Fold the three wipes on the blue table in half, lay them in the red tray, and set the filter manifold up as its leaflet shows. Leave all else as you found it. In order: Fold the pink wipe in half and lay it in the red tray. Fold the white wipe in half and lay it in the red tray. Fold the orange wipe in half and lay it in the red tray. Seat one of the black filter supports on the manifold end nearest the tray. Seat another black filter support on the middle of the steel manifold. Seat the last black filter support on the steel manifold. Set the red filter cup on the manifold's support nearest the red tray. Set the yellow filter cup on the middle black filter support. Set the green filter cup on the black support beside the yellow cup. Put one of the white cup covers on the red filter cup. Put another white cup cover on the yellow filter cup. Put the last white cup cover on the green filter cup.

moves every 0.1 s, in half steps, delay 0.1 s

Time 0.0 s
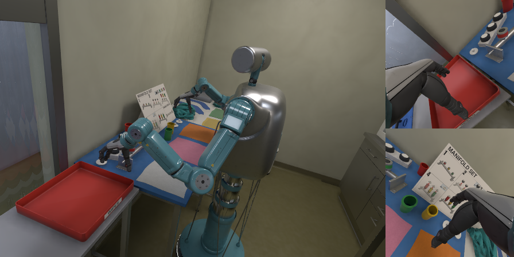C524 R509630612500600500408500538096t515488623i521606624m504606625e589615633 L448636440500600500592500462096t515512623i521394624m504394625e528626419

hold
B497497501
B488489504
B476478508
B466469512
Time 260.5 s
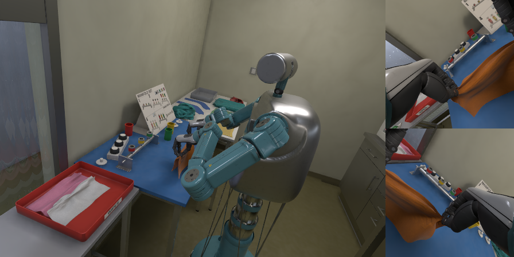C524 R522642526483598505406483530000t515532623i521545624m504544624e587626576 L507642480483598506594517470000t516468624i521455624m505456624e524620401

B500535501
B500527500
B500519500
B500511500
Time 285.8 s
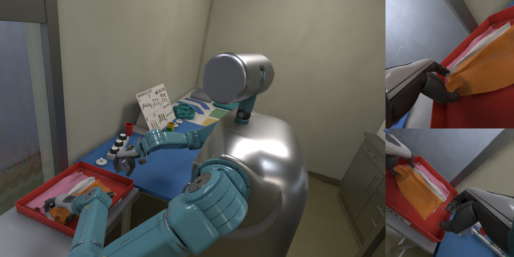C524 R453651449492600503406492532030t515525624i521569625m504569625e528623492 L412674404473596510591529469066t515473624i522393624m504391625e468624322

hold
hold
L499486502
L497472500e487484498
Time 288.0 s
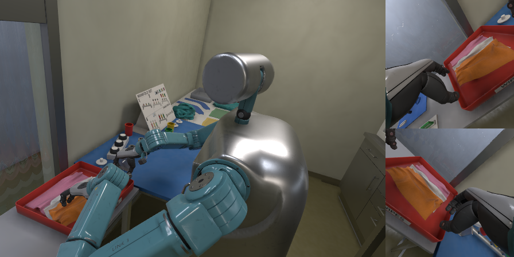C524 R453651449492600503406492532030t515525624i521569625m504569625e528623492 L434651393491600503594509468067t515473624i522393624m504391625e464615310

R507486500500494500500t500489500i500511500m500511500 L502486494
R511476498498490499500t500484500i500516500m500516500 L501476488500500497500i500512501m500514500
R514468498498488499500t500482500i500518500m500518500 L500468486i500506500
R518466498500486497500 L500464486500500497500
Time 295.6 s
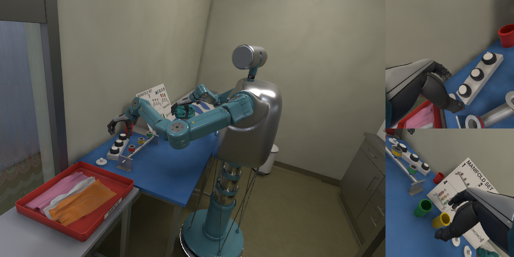C524 R505638601495600501401495516075t515502624i521592625m504592625e575618650 L428645517499600501596501474075t515498624i521408626m504408625e504602458

L473546503
L482550502
L489548502
L493542503
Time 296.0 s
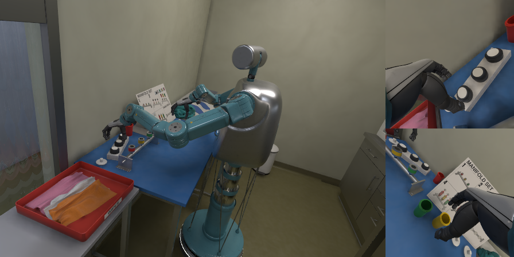C524 R505638601495600501401495516075t515502624i521592625m504592625e575618650 L424655517499600500596501474075t515498624i521408626m504408625e503605462

L496526502
hold
hold
hold
hold
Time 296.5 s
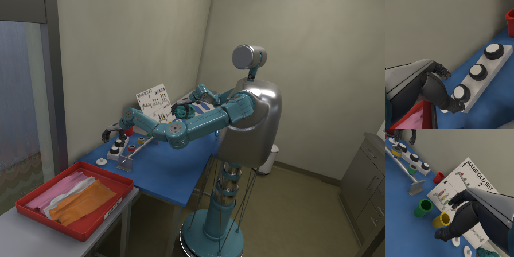C524 R506638601495600501401495516075t515502624i521592625m504592625e575618650 L423658517498600500596502474075t515498624i521408626m504408625e503606464

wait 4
L500506500
L500514500
L500520500
L500522500
L501524498
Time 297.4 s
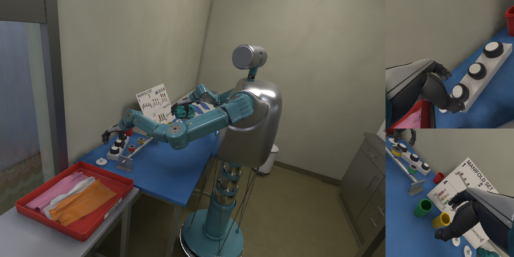C524 R506638601495600501401495516075t515502624i521592625m504592625e575618650 L423661517498600500596502474075t515498624i521408626m504408625e504608464

L501526498
L500526497
L498524499
L500520500
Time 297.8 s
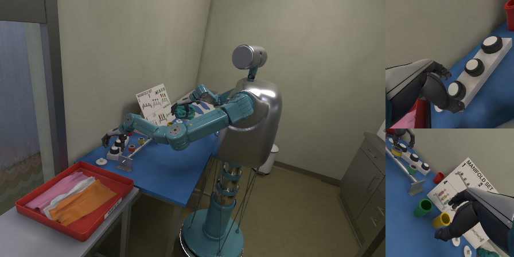C524 R506638601495600501401495516075t515502624i521592625m504592625e575618650 L424667517498600500597502474075t515498624i521408626m504408625e505610466

L500516500
hold
hold
L500500500
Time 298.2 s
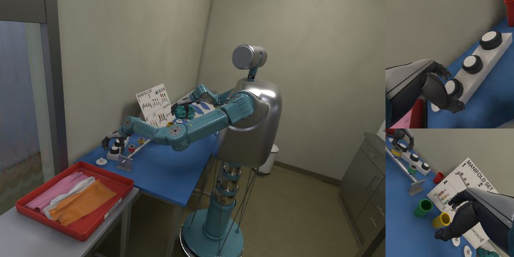C524 R506638601495600501401495516075t515502624i521592625m504592625e575618650 L423669517498600500596502474075t515498624i521408626m504408625e505610466

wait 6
Lt500494501i500503500m500505500
hold
Lt500494500i500503500m500505500
Li500503500m500505500
Lt500498500i500503500m500505500
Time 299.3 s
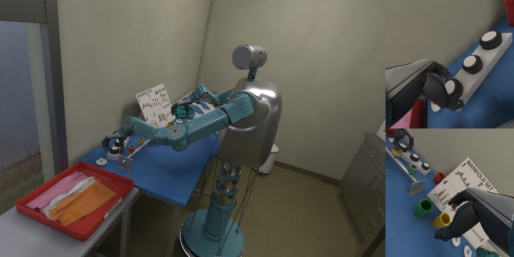C524 R506638601495600501401495516075t515502624i521592625m504592625e575618650 L423669517498600500596502474065t515492625i521411626m504413625e505610466

Lt500496500i500503500m500505500
Lt500496500i500503500m500505500
Li500504500m500505500
Lt500496500m500505500
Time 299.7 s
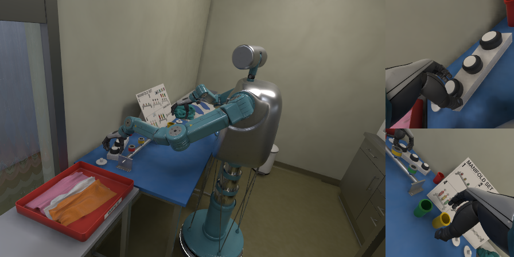C524 R506638601495600501401495516075t515502624i521592625m504592625e575618650 L423669517498600500596502474056t515489625i521415626m504419625e505610466

Lt500496500i500504500m500505500
Lt500496500i500504500m500505500
Lt500496500i500504500m500505500
Lt500501500i500505500m500505500
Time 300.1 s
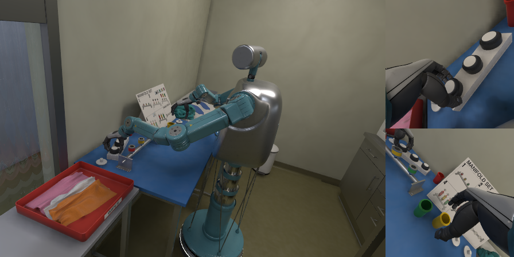C524 R506638601495600501401495516075t515502624i521592625m504592625e575618650 L424669517498600500596502474049t515486625i521420626m504425626e505610466

Li500505500m500501500
Li500506500
Li500506500m500500499
Lt500491499i500506499m500504499
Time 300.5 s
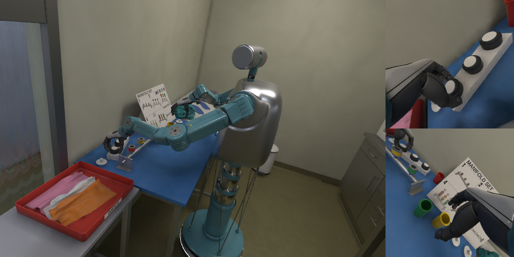C524 R505638601495600501401495516075t515502624i521592625m504592625e575618650 L423669517498600500597502474046t515487624i521425626m504426625e505610466

L501502498t502474495i499517496m500510497
Lt503459487i499527491m500515495
Lt504454484i499531489m500517494
hold
L500500500500500500500
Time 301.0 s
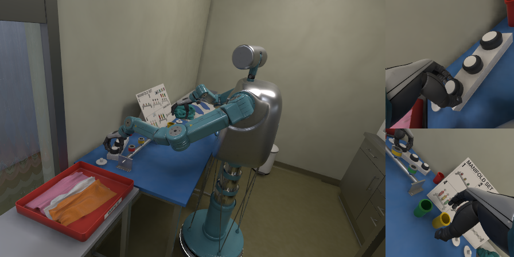C524 R506638601495600501401495516075t515502624i521592625m504592625e575618650 L423669517498600500597502474044t516485625i521424626m503429625e505610466

hold
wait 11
L500494500
L500486500
L500476500
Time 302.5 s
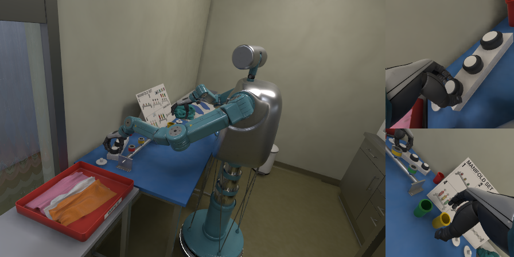C524 R505638601495600501401495516075t515502624i521592625m504592625e575618650 L423669517498600500597502475042t517484624i521425626m503429625e505610466

L500470500
L500466500
L500468500t502463488i499523493m502513496
L501466498t501469492i499519495m502511497e495482487
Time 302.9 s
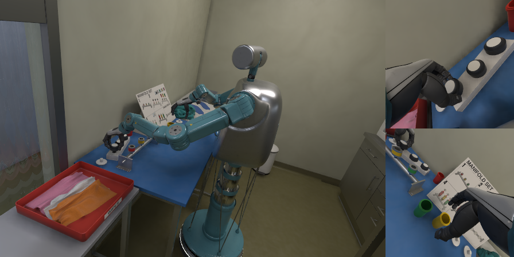C524 R505638601495600501401495516075t515502624i521592625m504592625e575618650 L423662517498600501597502474041t516483624i521427625m503428625e504608464

L501462498
L504460498
L507460497
L510460497
